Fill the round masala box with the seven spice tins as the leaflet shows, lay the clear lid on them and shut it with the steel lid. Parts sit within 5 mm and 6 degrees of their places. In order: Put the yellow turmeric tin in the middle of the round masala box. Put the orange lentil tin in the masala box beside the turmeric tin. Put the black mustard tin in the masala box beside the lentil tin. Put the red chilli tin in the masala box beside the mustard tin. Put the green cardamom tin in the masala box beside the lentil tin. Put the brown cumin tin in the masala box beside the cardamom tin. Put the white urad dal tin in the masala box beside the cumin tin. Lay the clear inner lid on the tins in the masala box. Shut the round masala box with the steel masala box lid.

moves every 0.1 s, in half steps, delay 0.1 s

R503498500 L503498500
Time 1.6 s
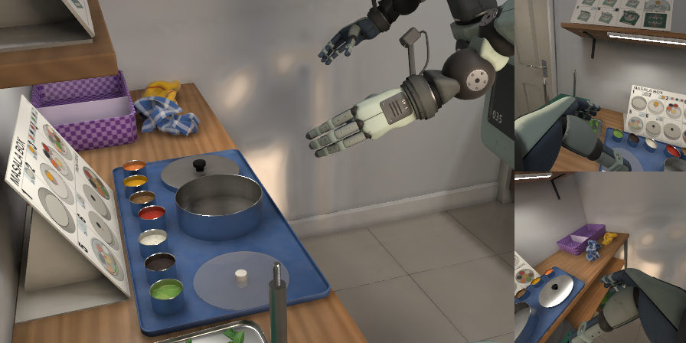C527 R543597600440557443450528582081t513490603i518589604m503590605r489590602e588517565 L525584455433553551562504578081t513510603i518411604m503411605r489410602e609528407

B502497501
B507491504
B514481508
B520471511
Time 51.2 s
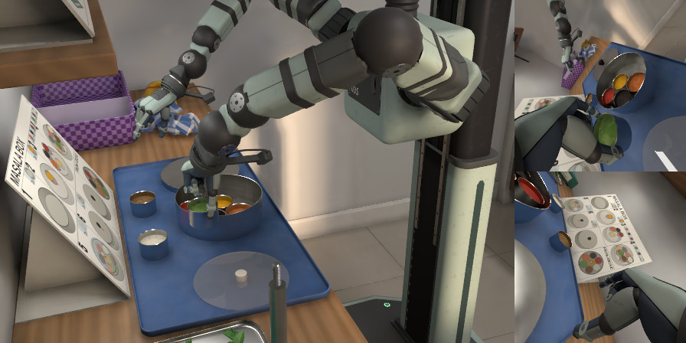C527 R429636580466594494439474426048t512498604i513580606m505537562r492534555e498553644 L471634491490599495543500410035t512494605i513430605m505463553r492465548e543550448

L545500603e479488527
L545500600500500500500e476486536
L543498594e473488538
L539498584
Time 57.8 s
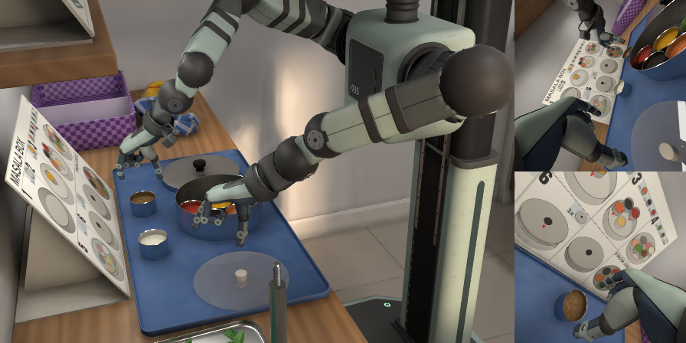C527 R431639534501599511400500508048t512498604i513580606m505537562r492534555e488554572 L478635465471595490592525470048t513502605i513420606m505463562r492466555e569560431

R501502501 L492496456500482506500
L497496479500490503500
hold
hold
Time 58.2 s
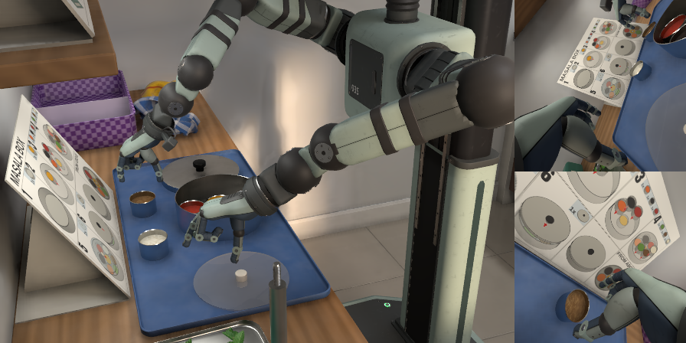C527 R431640534501599511400500508048t512498604i513580606m505537562r492534555e488555572 L476635453469594487594529484048t513502605i513420606m505463562r492466555e572563430

hold
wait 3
R501500504 L500498506
hold
hold
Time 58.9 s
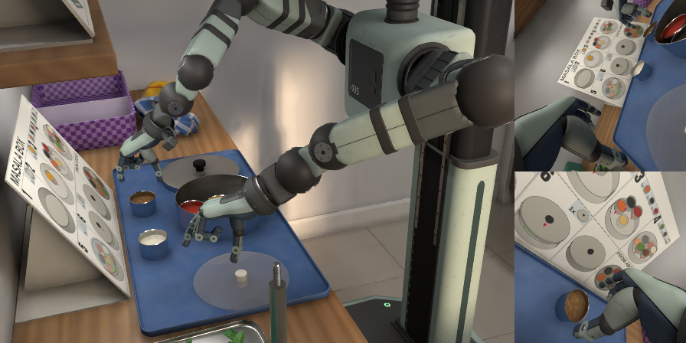C527 R431640534501599511400500508048t512498604i513580606m505537562r492534555e488555572 L476635454469594487594529484048t513502605i513420606m505463562r492466555e572563430

R501498504 L501498504
L503498503
R500500503
R500518503
R498536504
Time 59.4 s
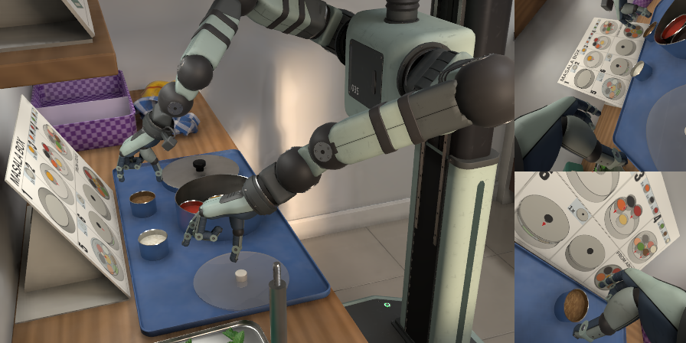C527 R431641534501599511400500508048t512498604i513580606m505537562r492534555e488555572 L476635454469594487594529484048t513502605i513420606m505463562r492466555e572562430

R498544504
R500542503t500502500i500499500
R500536503t500505500i500496500
R500528503t500508500i500493500
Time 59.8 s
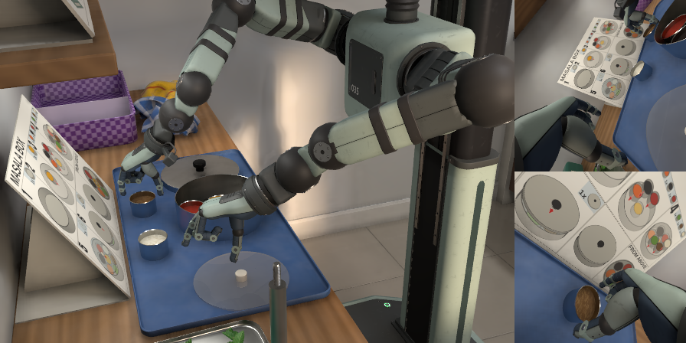C527 R431650535501599511400500508046t512499604i513579606m505537562r492534555e486560571 L476635454469594487594529484048t513502605i513420606m505463562r492466555e572562430

R503518503t500510500i500490500
Rt500502500i500498500
Rt500506500i500495500m500500499r500500499
Rt501510500i501491500m500500497r500500497
Rt501511500i501489500
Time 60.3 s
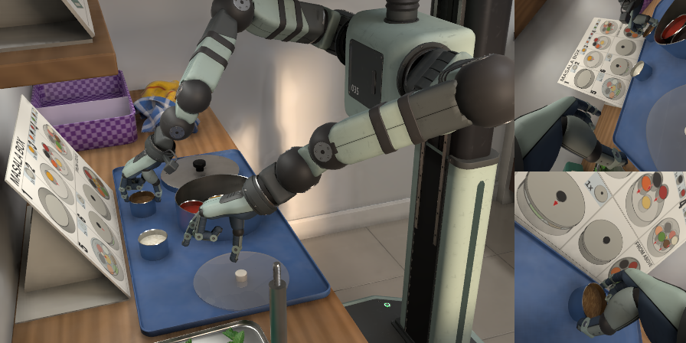C527 R431653535501599511400500508037t512506604i513573606m505537562r492534555e485563570 L476635454469594487594529484048t513502605i513420606m505463562r492466555e572562430

Rt501511499i501488499m500500497
R501496501t501511499m500500497r500500498
R501480501r500500498
R501456501m500500497r500500498
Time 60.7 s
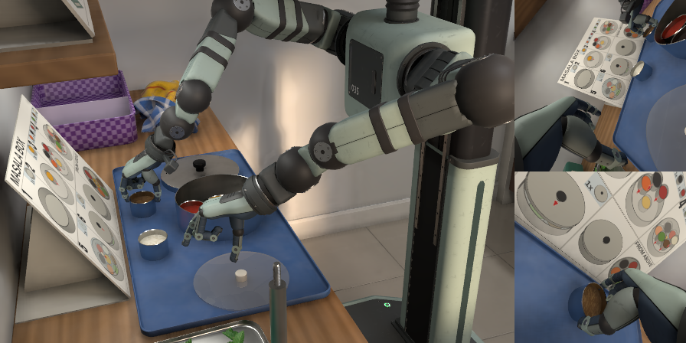C527 R431653535501599511400500508035t513507604i513571605m505537558r492534552e485563570 L476635454469594487594529484048t513502605i513420606m505463562r492466555e572562430

R503430503
R507414505m500500498r500501498
R531420507m500500498e517450522
R561440507
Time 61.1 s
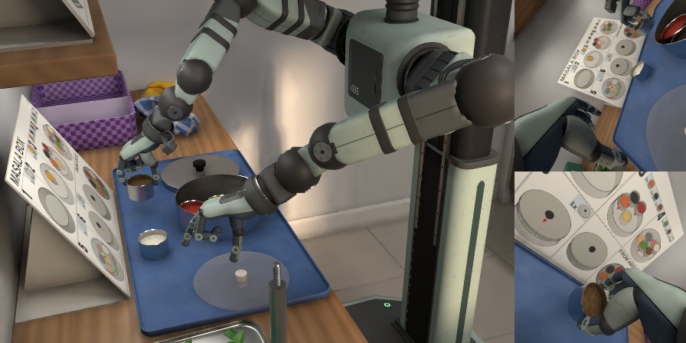C527 R431640535500599511400500508035t513507604i513571605m505537555r492534550e488554573 L476635454469594487594529484048t513502605i513420606m505463562r492466555e572562430

R589466508m500501498r500501498
R607486510
R616498511
R616500511
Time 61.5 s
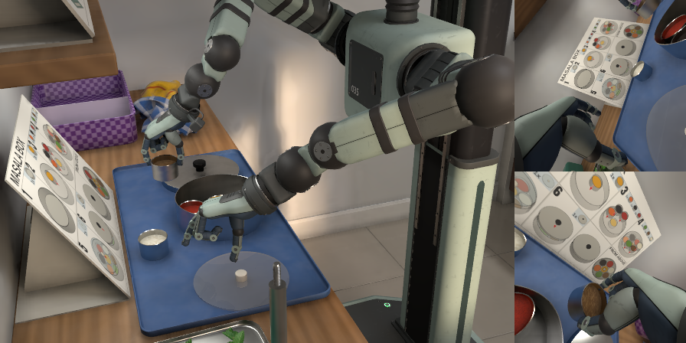C527 R448632536500599510400499508035t513507604i513571605m505538553r491535547e492544577 L476635454469594487594529484048t513502605i513420606m505463562r492466555e572563430

R613500511e538464476
R601502510501502499500
R580504508
R555506507e522490480
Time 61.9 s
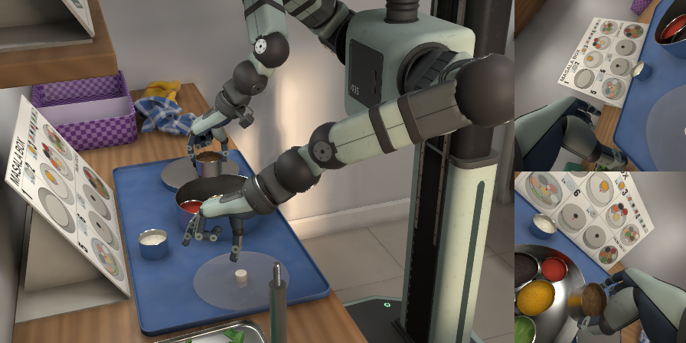C527 R471632538500599510400499508035t513507604i513571605m505538553r491536547e500537574 L476635454469594487594529484048t513502605i513420606m505463562r492466555e572562430

R529512506e521492481
R514516503e512500481
R504510502e505502487
R501504501
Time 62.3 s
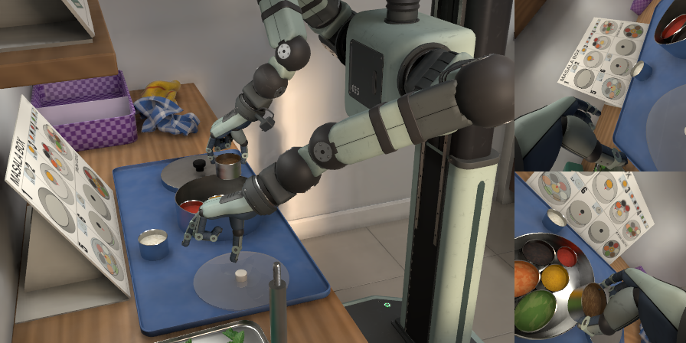C527 R479634539501599510400500508035t513507604i513571605m505538553r491536547e504535570 L476635454469594487594529484048t513502605i513420606m505463562r492466555e572562430

hold
hold
hold
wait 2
R493506498
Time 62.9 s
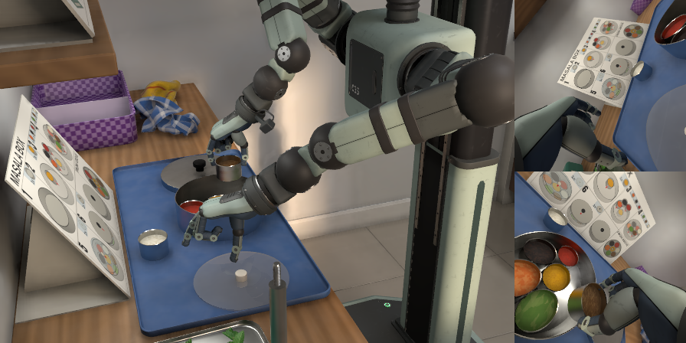C527 R479635539501599510400500508035t513507604i513571605m505538553r491536547e504536569 L476635454469594487594529484048t513502605i513420606m505463562r492466555e572562430

R485512495
R489516497
R497516503
R503516506
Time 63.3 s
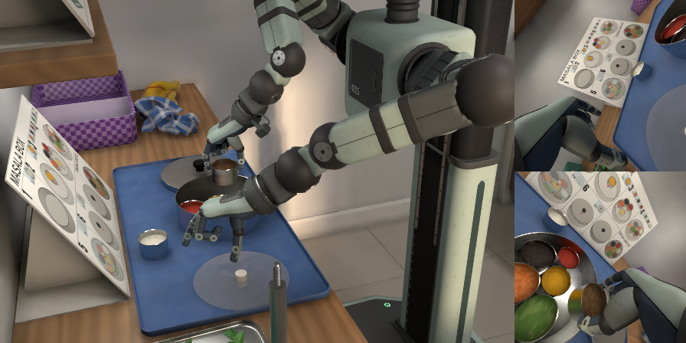C527 R476637538501599511400500508035t513507604i513571605m505538553r491536547e503538568 L476635454469594487594529484048t513502605i513420606m505463562r492466555e572562430

R504514507
R504516507
R503518506
R500524503
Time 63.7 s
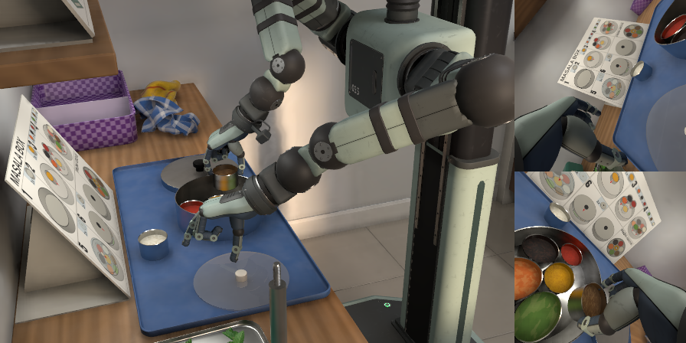C527 R477641539501599511400500508035t513507604i513571605m505538553r491536547e502540567 L476635454469594487594529484048t513502605i513420606m505463562r492466555e572562430

R500530500
R501532501
R503530500
R504526502
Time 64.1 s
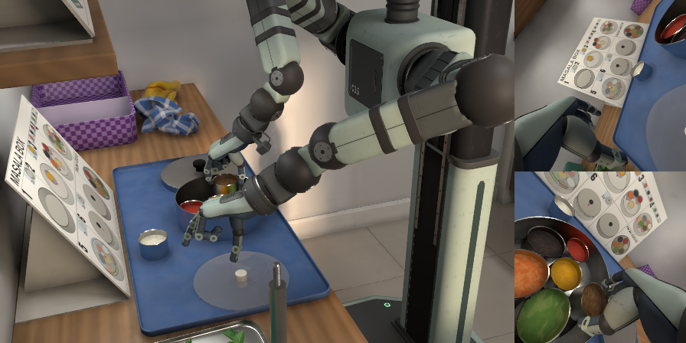C527 R476647539501599511400500508035t513507604i513571605m505538553r491536547e500544563 L476635454469594487594529484048t513502605i513420606m505463562r492466555e572562430

R504520502
R501512501
hold
hold
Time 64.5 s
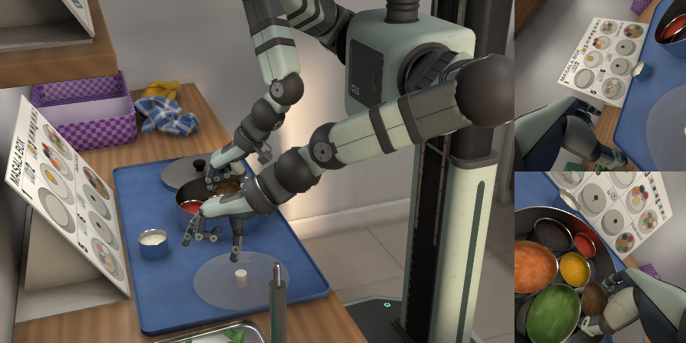C527 R477652539501599511400500508035t513507604i513571605m505538553r491536547e499548561 L476635454469594487594529484048t513502605i513420606m505463562r492466555e572562430

hold
R501500501t500506500i500495500 L494498511501494499500
Rt500499500i500499500 L485500519506488497500
Ri500501500 L476502530507482496500
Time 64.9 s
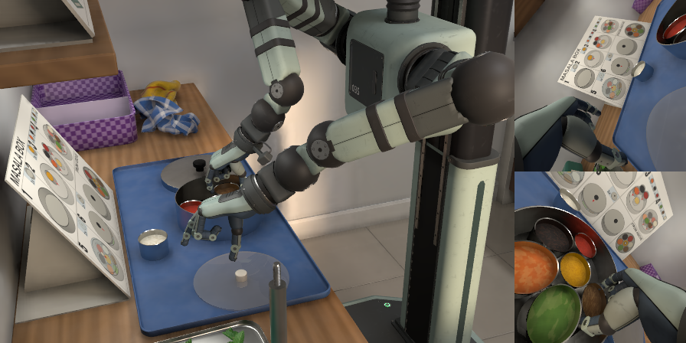C527 R477652538501599511400500508036t512507604i513572605m505538553r491536547e499548561 L475635455469594487595529487048t513502605i513420606m505463562r492466555e570562430

R501500504t500499500 L471502537510476496500
Ri500501500 L468502540512474495500
Rt500499500i500501500 L468502540512474495500e427482542
Rt500496500i500504500 L468502540512472495500e429484546
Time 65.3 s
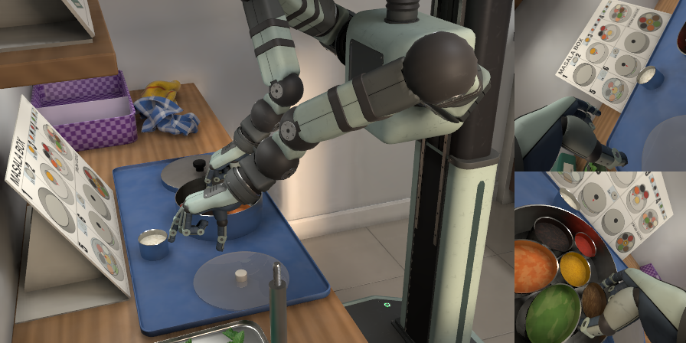C527 R477652539501599511400500508038t512505604i513573605m505538553r491536547e499548561 L468636462474596490596526505048t513502605i513420606m505463562r492466555e557556436

R501494501t500498500i500501500 L467500541512472495500e428490549
R501476501t500496500i500504500m500499503r500499503 L467500541512472495500e432490554
R501454501t500496500i500504500m500500505r500498505 L468502540512472495500
R500438506m500500505r500498505 L470502541512474495500
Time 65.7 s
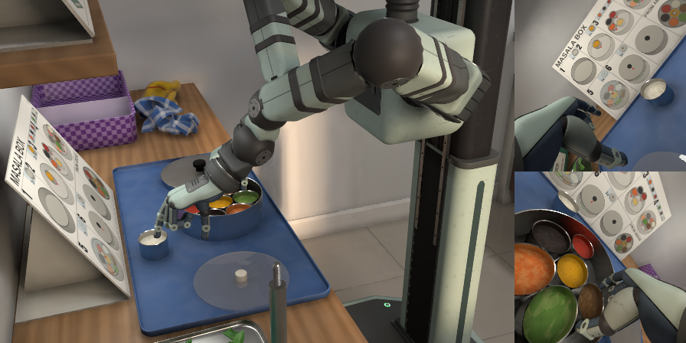C527 R477649539501599511400500508043t512501604i513577605m505537554r492535549e500546562 L461637470479598494594521526048t513502605i513420606m505463562r492466555e542554446

R495432513499498501500t500499500i499501500m500500505r500499505 L470502541512474495500
R483452532500486506500t500499500i499501500m500499504 L468502540512472495500
R469476550501474510500i500501500m500499504r500501503 L467502541512472495500
R459490565499468511500e471490575 L466502542512472495500
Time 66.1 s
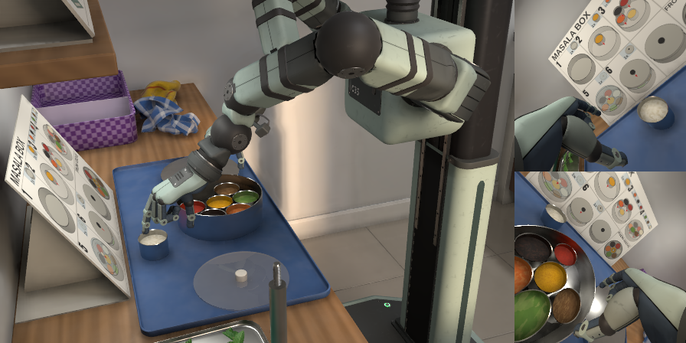C527 R474638543497599510400497501047t512499604i512580605m505537561r492533554e502537570 L454638479484599499588515546048t513502605i513420606m505463562r492466555e531553457

R456494570498466513500r500500501e465498592 L467502541510474496500
R456496573499464514500e465504607 L468502540510474496500
R458496573501464513500e470512627 L470502538512474495500
R459496570501466513500e476524657 L471502537512476495500
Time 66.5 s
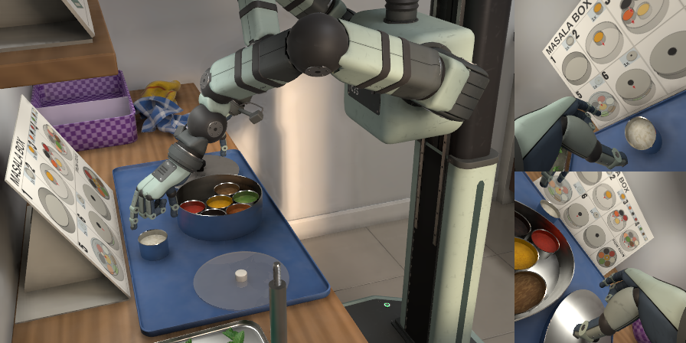C527 R463637557485599508404488476048t512498604i513580605m505536562r492534556e495536588 L446639487487599505577507563048t513502605i513420606m505463562r492466555e521556469

R459496570498466513500e493542685 L474502534510478496500
R459496570499466514500e517556696 L482504525507482499500
R459496568501468513500e540574689 L491506517504490499500
R459496568501466513500e560594675 L497510506501494499500
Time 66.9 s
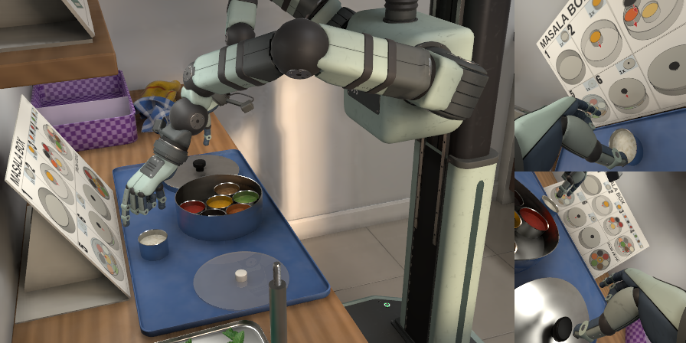C527 R454637571475597502413479455048t512498604i513580605m505536562r492534556e493543625 L441640493488599510567501574048t513502605i513420606m505463562r492466555e516560479

R459494565499466514500e571600649 L500512500
R467494552499472514500e559582598 L501510499
R479496536501480510500e541558557
R489498518501488504500
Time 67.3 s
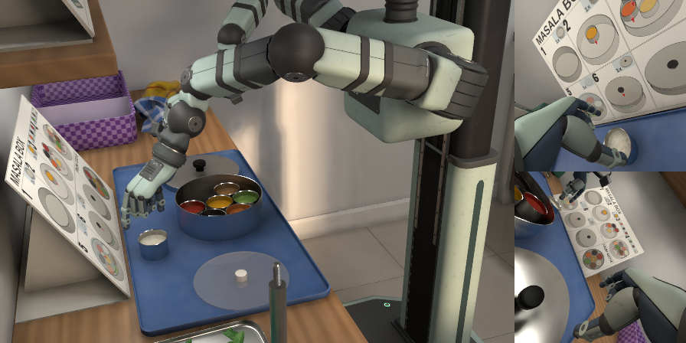C527 R445636584467594496427471438048t512498604i513580605m505536562r492534556e506561656 L441642494489599510566500575048t513502605i513420606m505463562r492466555e514562481

hold
hold
hold
hold
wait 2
